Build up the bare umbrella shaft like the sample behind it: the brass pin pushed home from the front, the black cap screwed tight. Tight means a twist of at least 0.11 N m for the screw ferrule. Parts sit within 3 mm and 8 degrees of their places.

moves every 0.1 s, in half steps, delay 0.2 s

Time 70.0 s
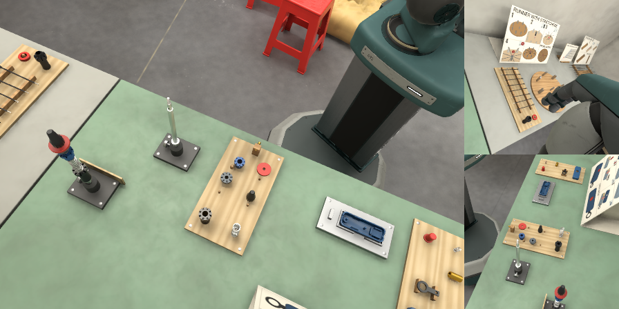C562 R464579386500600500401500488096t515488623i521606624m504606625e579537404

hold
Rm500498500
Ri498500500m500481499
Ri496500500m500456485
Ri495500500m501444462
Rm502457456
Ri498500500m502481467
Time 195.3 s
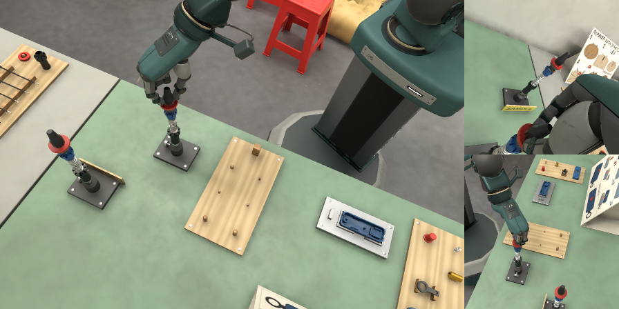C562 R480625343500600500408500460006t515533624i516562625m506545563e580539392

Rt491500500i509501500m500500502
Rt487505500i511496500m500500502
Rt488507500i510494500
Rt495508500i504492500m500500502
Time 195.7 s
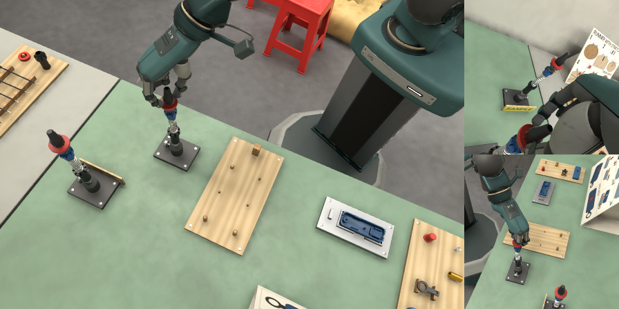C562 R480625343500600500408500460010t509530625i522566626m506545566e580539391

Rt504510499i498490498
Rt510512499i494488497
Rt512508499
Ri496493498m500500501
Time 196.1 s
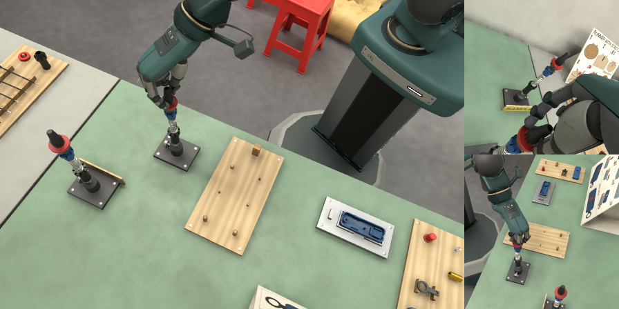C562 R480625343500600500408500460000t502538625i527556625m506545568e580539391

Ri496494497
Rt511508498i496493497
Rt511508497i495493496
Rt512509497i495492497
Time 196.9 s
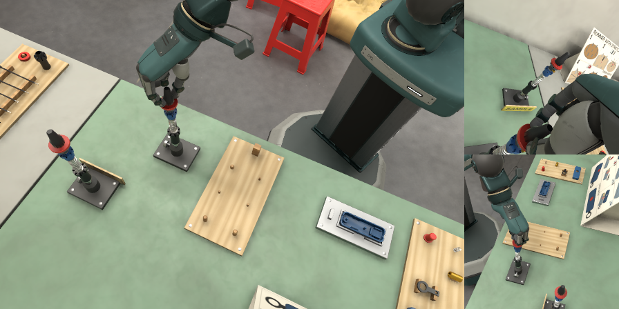C562 R480625343500600500408500460005t511533625i518561626m506545569e580539391

Rt503498500i498504500
Rt502496500i498505500
Rt499497500i501504500
Rt493499499i507501500
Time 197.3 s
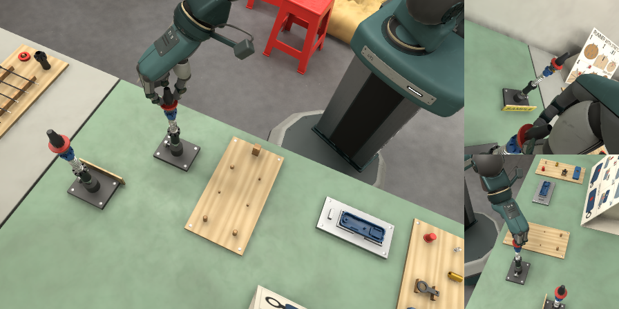C562 R480625343500600500408500460008t515531625i515564626m506545569e580539391

Rt488503499i512497500
Rt487507500i513494500
Rt492508500i508493500
Rt500509500i501491499
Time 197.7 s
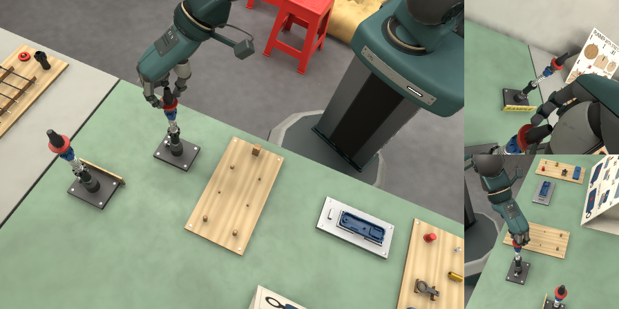C562 R480625343500600500408500460009t507530624i524565626m506545569e580539391

Rt507511499i495489498
Rt510512498i494488496
Rt510507499i495493498
Rt511507499
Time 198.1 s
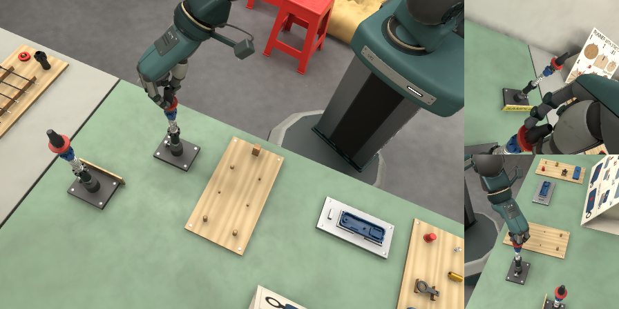C562 R480625343500600500408500460000t503537625i527556625m506545569e580539391

Rt511507498i495494497
Rt511508497
Rt511509497i495493496
Rt511510496i495492496
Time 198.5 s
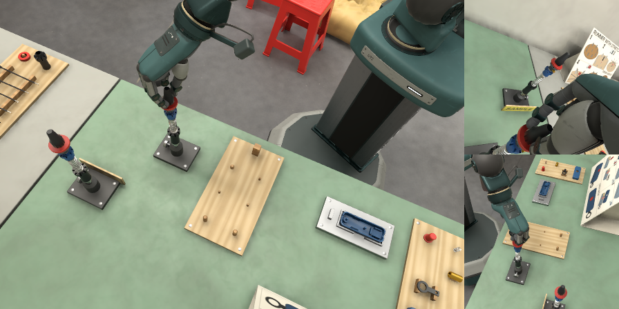C562 R480625343500600500408500460001t506535625i524558626m506545569e580539392

Rt510511496i495491496
Rt509512496
Ri499489497
Rt503499500i498502500
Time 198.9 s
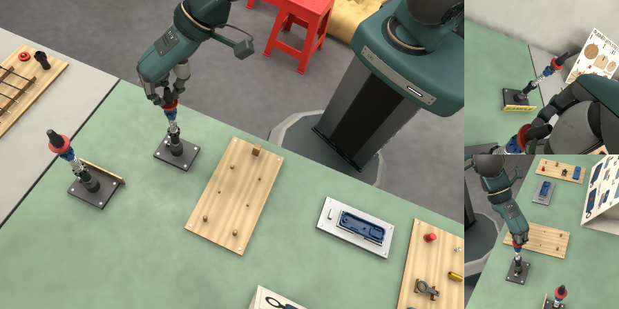C562 R480625343500600500408500460005t513533624i517561625m506545569e580539391

Rt502496500i498505500
Rt501496500i500505500
Rt496498500i505503500
Rt489502500i510499500
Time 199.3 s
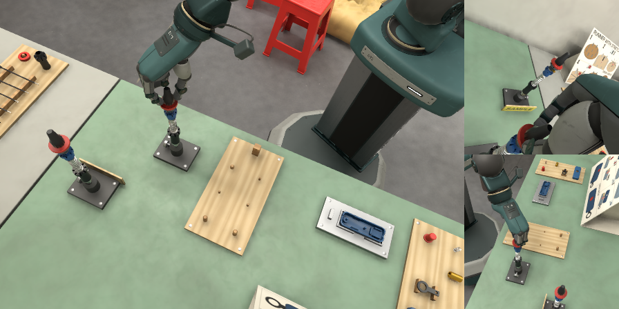C562 R480625343500600500408500460009t516530625i515564625m506545569e580539391

Rt486506500i513495500
Rt489508500i510493500
Rt497508499i504492499
Rt505510499i497490498
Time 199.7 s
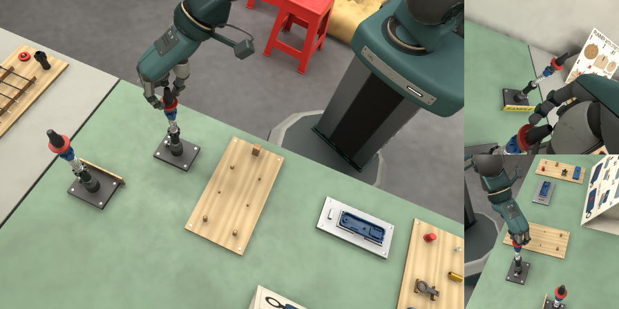C562 R480625343500600500408500460007t504532625i527563626m506545569e580539391

Rt509512498i493488497
Rt511508499i495492498
Rt510507499
Rt511507498i496494497
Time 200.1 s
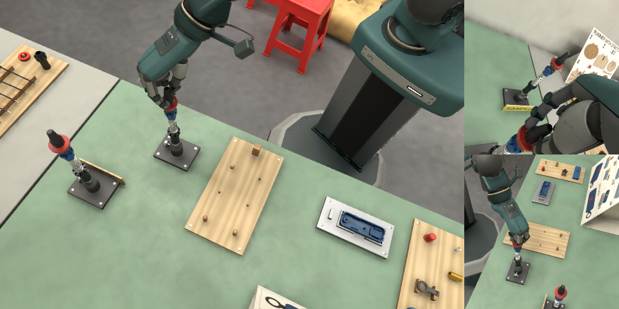C562 R480625343500600500408500460000t503538625i526556625m506545569e580539392

Ri495493497
Rt511509497i495493496
Rt511510497i495492497
Rt511511496i495491496
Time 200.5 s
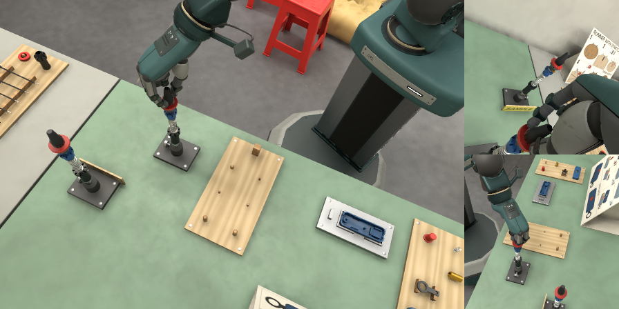C562 R480625343500600500408500460002t507535625i523559626m506545569e580539392

Rt510512496
Rt509513496
Rt504500500i498501500
Rt502497500i498504500
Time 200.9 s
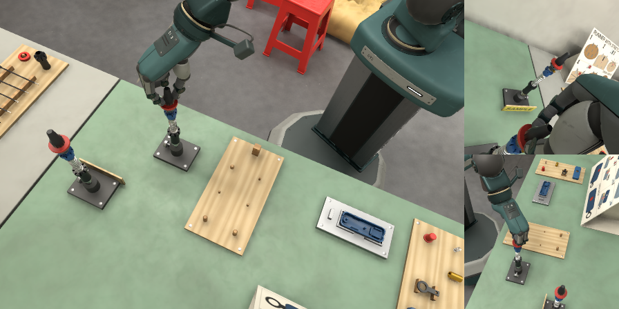C562 R480625343500600500408500460005t513532625i517561625m506545569e580539391

Rt502496499i499505500
Rt498497500i502504500
Rt492500500i508501500
Rt486504500i512496500
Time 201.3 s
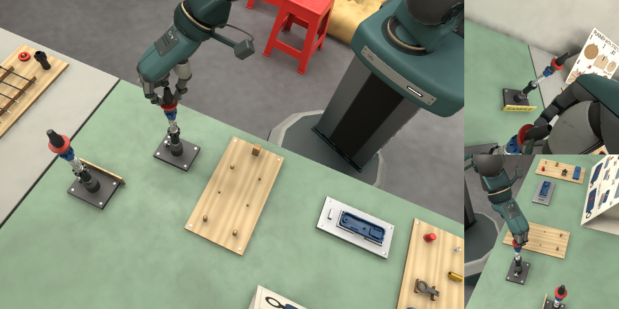C562 R480625343500600500408500460010t516530624i515565625m506545569e580539391

Rt486507500i512493500
Rt493508500i506492500
Rt502510499i499491498
Rt509512498i495489497
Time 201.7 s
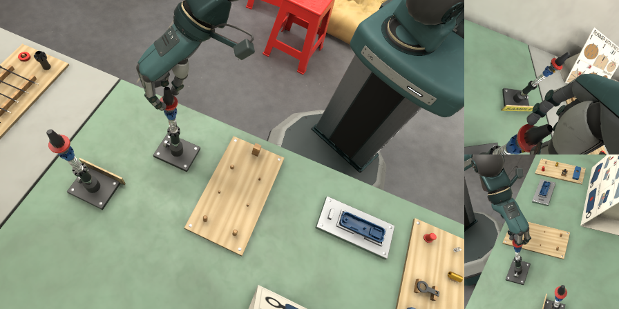C562 R480625343500600500408500460006t501533625i528562626m506545569e580539391

Rt510511498i494489497
Rt511507499i496493498
Rt511506499
Rt511507498i496494497
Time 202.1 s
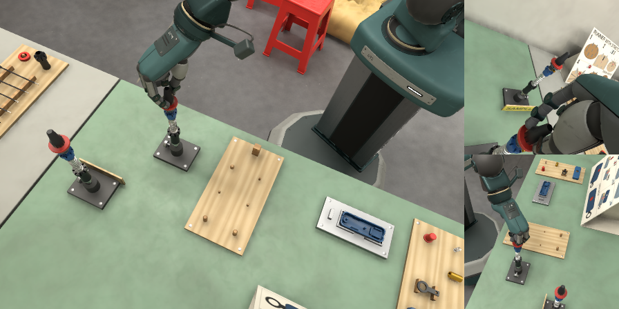C562 R480625343500600500408500460000t503538624i526556625m506545569e580539391

Rt511508498i495493497
Rt511509497i494493496
Rt512510496i495492496
Ri496491496
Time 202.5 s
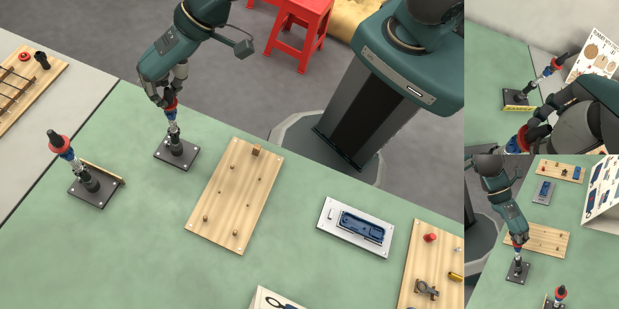C562 R480625343500600500408500460002t507535625i523559626m506545569e580539391

Rt510512496i497490497
hold
Rt504498500i498503500
Rt504496500i499505500
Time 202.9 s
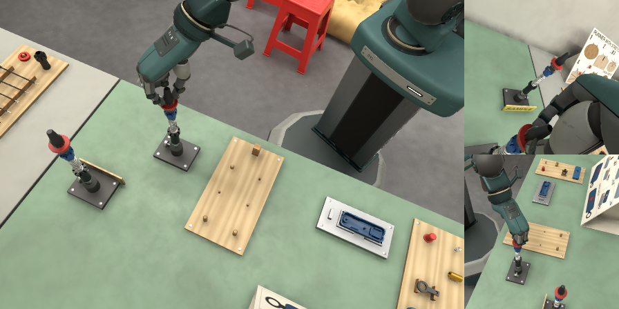C562 R480625343500600500409500460005t512533624i516561625m506545569e580539391

Rt502496500i501505500
Rt495498500i506503500
Rt488502500i511498500
Rt486506500i513494500
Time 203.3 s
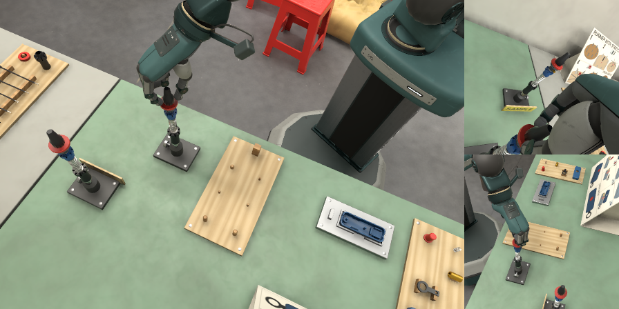C562 R480625343500600500409500460011t516529625i516566625m506545569e580539391

Rt490508500i509493500
Rt499509499i502492499
Rt507511499i496489498
Rt510512498i494488497
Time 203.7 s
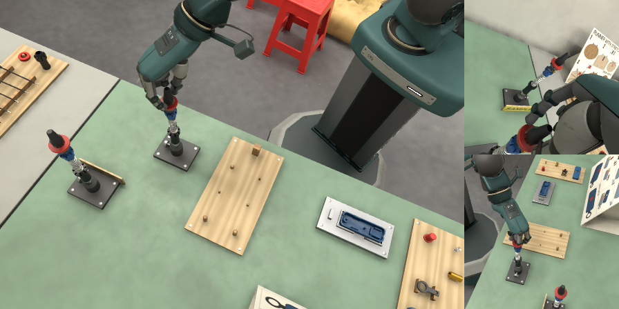C562 R480625343500600500408500460003t501534625i529560626m506545569e580539391

Rt510507499i495493498
Rt510507499
Rt510507498i495494497
Rt511508498
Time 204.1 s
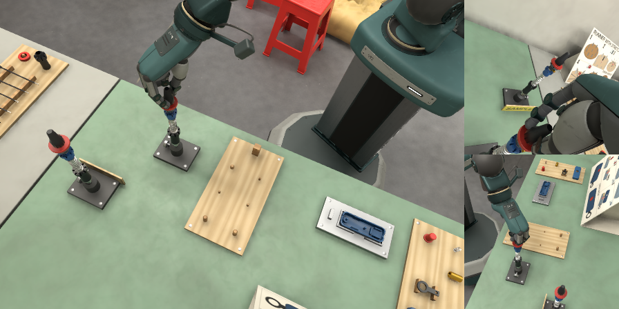C562 R480625343500600500408500460000t504537625i526556625m506545569e580539392

Rt512509497i495493496
Rt512510497i495493497
Rt512511497i495492497
Rt512512497i496491497
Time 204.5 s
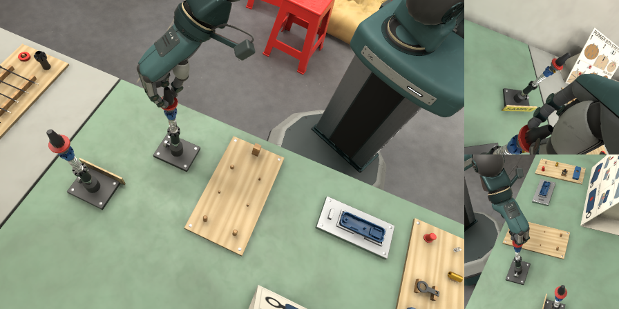C562 R480625343500600500409500460002t507534624i522559625m506545569e580539391

Rt511512496
Rt507499500i497502500
Rt506496500i498505500
Rt504496500i498506500
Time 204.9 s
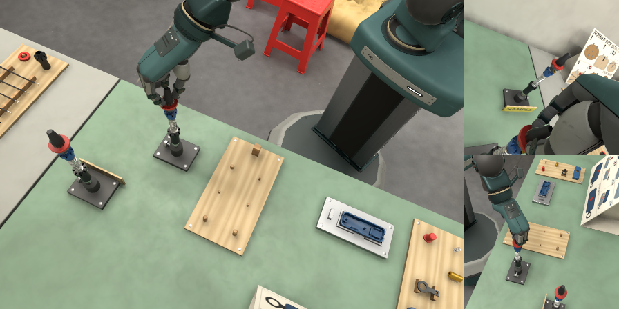C562 R480625343500600500409500459005t511532625i517561626m506545569e580539391

Rt498498500i503504500
Rt490501500i509500500
Rt486505500i513495500
Rt488507499i512493499
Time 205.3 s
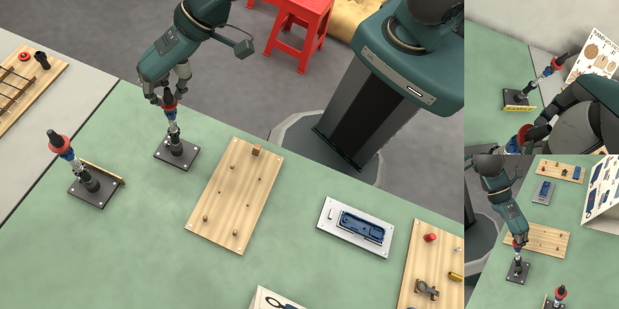C562 R480625343500600500408500460012t514529625i517567626m506545569e580539391

Rt495508499i505492499
Rt504510499i498491498
Rt509512499i494488497
Rt511508500i495492498
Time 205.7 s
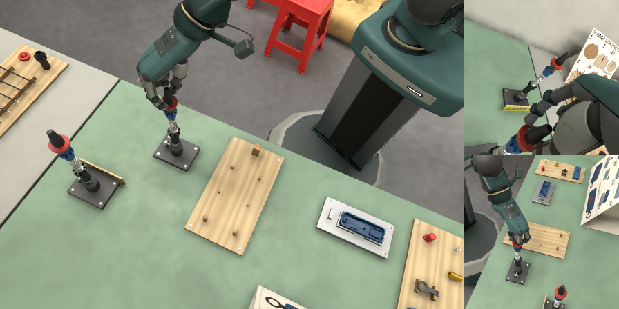C562 R480625343500600500408500460001t502536624i529559625m506545569e580539391

Rt510507499i496493498
Ri495493498
Rt510507498i495493497
Rt511508497i494493496
Rt513508497
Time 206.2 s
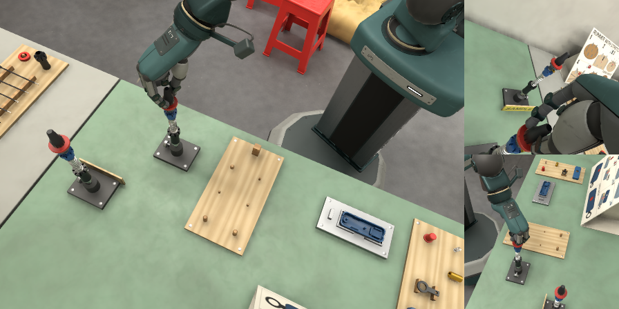C562 R480625343500600500408500460000t505537625i526557626m506545569e580539392

Ri495492497
Rt514510497i496492497
Rt514511497
Rt511511497
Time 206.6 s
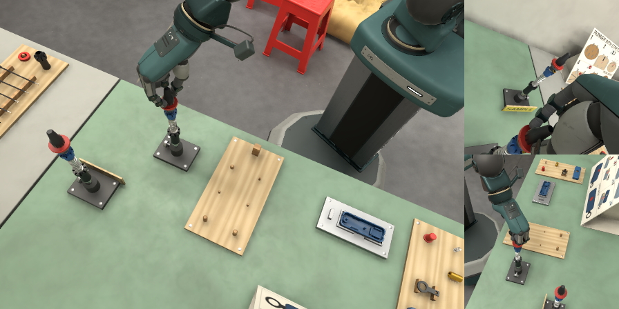C562 R480625343500600500409500459002t505535624i520559625m506545569e580539391

Rt510506499i499496499
Rt509498500i498503500
Rt509495500i498506500
hold
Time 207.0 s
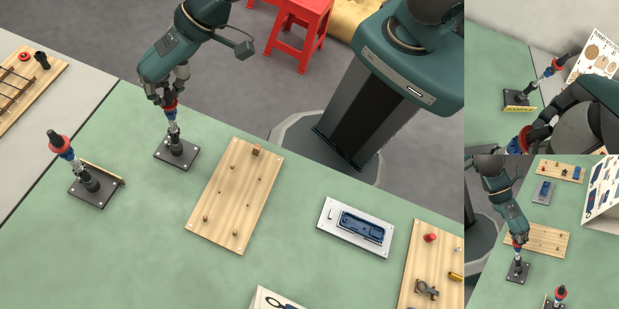C562 R480625343500600500409500459004t507533624i517560625m506545569e580539391

hold
Rt500499500i501502500
Rt499500500
Rt500499500i499500500
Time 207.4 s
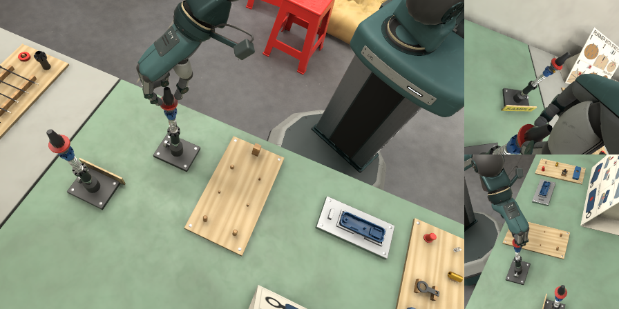C562 R480625343500600500408500460012t516528624i516567625m506545569e580539391

Rt499499500i499499500m500499504
hold
Rt500496500i500503500m500499504
R500486500m500500502
R500466500m500500502
R504450508498500504500m500500501
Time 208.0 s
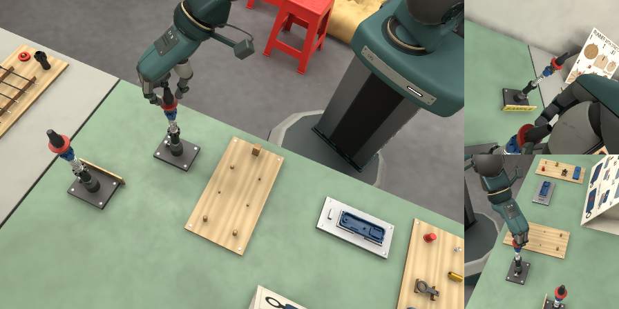C562 R480625343500600500408500460013t515527624i515567625m506543573e580539391

R510444518496502510500
R517458532494504516500
R525482546492506522500
R525504550489508528500
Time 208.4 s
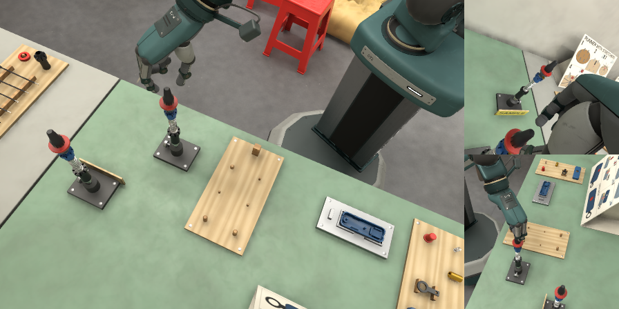C562 R481615345497600498408496460017t515524624i515570625m506543574e585536394

R523518546489506530500
R519530536489506528500
R515538530490504526500
R512536522494504520500
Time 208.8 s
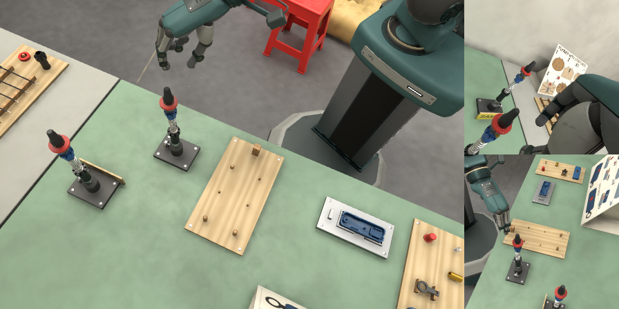C562 R486615355477597491409475466017t515524624i515570625m506543574e596531400

R508528516496502516500
R504518510
hold
R500500500500500500500
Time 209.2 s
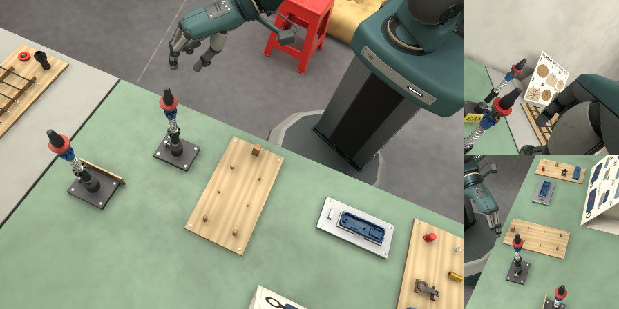C562 R488622359461591487414459470017t515524624i515570625m506543574e597531401

hold
R500500500
hold
hold
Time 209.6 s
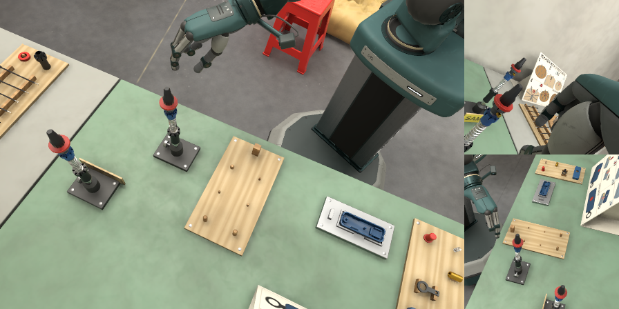C562 R488623360460591487414458470017t515524624i515570625m506543574e597531401

hold
hold
hold
hold
